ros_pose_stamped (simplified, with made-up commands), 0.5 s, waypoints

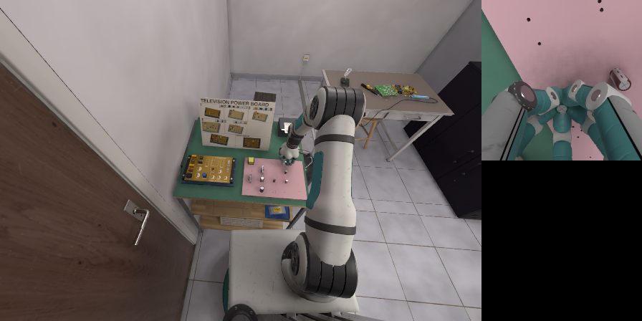R 608 -83 42, 0 0 -100, -17 99 0, 6, tips 0 -10 146, 10 -3 146, 6 9 146, -6 10 147, -10 -3 146. Base. Camera 16 185 897, 58 -1 -82, -2 -100 0
pose: {position: {x: 0.6080, y: -0.0831, z: 0.0416}, orientation: {x: 0.085, y: -0.996, z: -0.002, w: 0.001}}
gripper: {position: 0.0056}
thumb: {thumb_x: 0.0000, thumb_y: -0.0098, thumb_z: 0.1458}
index: {index_x: 0.0097, index_y: -0.0026, index_z: 0.1456}
middle: {middle_x: 0.0062, middle_y: 0.0092, middle_z: 0.1460}
ring: {ring_x: -0.0064, ring_y: 0.0097, ring_z: 0.1467}
little: {little_x: -0.0105, little_y: -0.0034, little_z: 0.1456}
base: {forward: 0.0000, left: 0.0000, turn_left: 0.000}

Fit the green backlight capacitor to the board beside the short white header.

pose: {position: {x: 0.6033, y: -0.0642, z: 0.0936}, orientation: {x: -0.018, y: -1.000, z: -0.001, w: -0.002}}
gripper: {position: 0.0348}
thumb: {thumb_x: 0.0000, thumb_y: 0.0186, thumb_z: 0.1230}
index: {index_x: -0.0264, index_y: 0.0089, index_z: 0.1107}
middle: {middle_x: -0.0167, middle_y: -0.0229, middle_z: 0.1095}
ring: {ring_x: 0.0175, ring_y: -0.0240, ring_z: 0.1087}
little: {little_x: 0.0261, little_y: 0.0083, little_z: 0.1104}
base: {forward: 0.0001, left: 0.0001, turn_left: 0.000}
